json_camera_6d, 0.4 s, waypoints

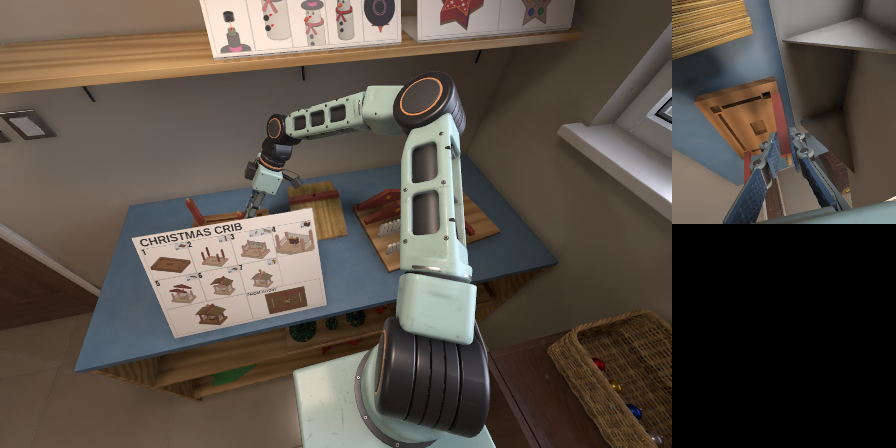R -255 -23 787, -48 72 51, 24 66 -71, 17. Base. Head -14 51. Camera 769, 0 -63 -78
{"arm": {"position": [-0.255, -0.023, 0.787], "rotation": [0.844, 0.217, 0.490, 0.240, 0.664, -0.708], "gripper": 0.017}, "base": [0.000, 0.000, 0.000], "head": [-0.244, 0.894]}

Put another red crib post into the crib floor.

{"arm": {"position": [-0.394, 0.001, 0.783], "rotation": [0.731, 0.328, 0.599, 0.187, 0.748, -0.637], "gripper": 0.001}, "base": [0.000, 0.000, 0.000], "head": [-0.243, 0.891]}
